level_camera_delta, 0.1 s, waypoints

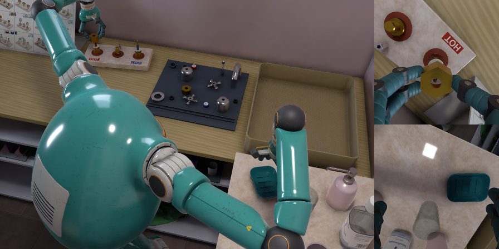R 255 933 677, -1 100 0, -19 0 98, 126, tips 0 -75 146, 12 74 147, -12 74 147. L -408 1063 1543, 1 100 0, -84 1 -55, 32, tips 0 24 145, 12 -24 146, -12 -25 146. Base. Camera 1187, 1 73 68, 100 -1 0

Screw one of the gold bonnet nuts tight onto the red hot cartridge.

R500500500t500500500i500500500m500500500 L500509500500501501486t500482493i500515496m500515496 B500500500
